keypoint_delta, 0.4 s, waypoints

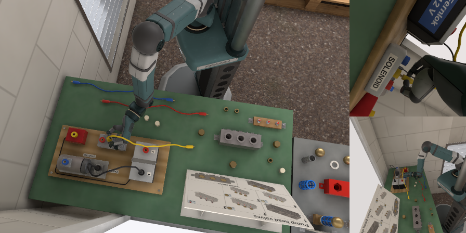R -278 1082 226, -93 16 -32, 31 -11 -95, 1, tips 18 35 106, 19 57 107, 6 45 62. Base. Camera 1174, 1 96 30, 100 -1 0

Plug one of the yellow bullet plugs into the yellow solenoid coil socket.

R501508502501500495498501504t503519488i504481486m500500500 B500500500
